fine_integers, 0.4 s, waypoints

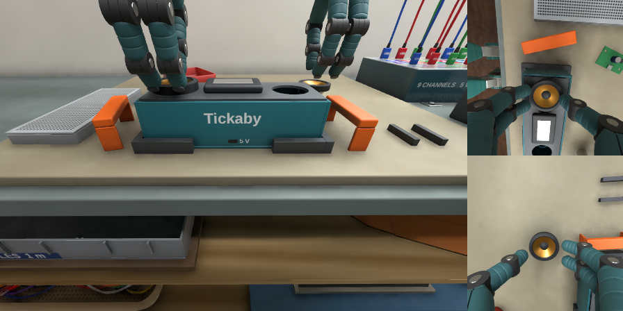R 503 -127 77, 0 1 -100, -100 0 0, 44, tips 0 -31 146, 12 30 147, -12 30 146. L 397 61 86, 1 -1 -100, 100 1 1, 37, tips 0 27 145, 12 -27 146, -12 -27 147. Base. Head 0 33. Camera 191 0 117, 83 0 -55, 0 -100 0
50265,-12661,7654,-22205,22148,76,4404,0,-3147,14579,1151,2973,14654,-1152,2961,14646,39679,6136,8639,22040,22257,-29,3691,0,2743,14519,1151,-2660,14635,-1151,-2656,14674,0,0,0,6,5837

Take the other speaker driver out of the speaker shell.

50237,-12652,9143,-22186,22147,82,4388,0,-3112,14592,1151,2967,14705,-1151,2955,14697,39681,6134,8582,22007,22215,43,3770,0,2713,14522,1151,-2722,14662,-1151,-2605,14665,-22,14,1,6,5837
